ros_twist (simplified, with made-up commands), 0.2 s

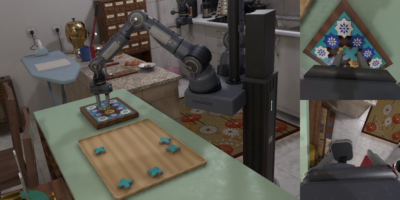R 397 -203 317, 0 0 -100, 0 -100 0, 110. L 517 431 74, 0 0 -100, 95 32 0, 44. Base. Camera -731 1443 694, 62 -69 -36, -77 -63 -11

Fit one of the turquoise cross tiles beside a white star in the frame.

right_twist: {linear: {x: 0.000, y: 0.000, z: 0.000}, angular: {x: 0.00, y: 0.00, z: 0.00}}
right_gripper: {position: 0.110}
left_twist: {linear: {x: 0.129, y: -0.180, z: 0.000}, angular: {x: -0.02, y: -0.03, z: 0.11}}
left_gripper: {position: 0.040}
cmd_vel: {linear: {x: 0.000, y: 0.000}, angular: {z: 0.00}}
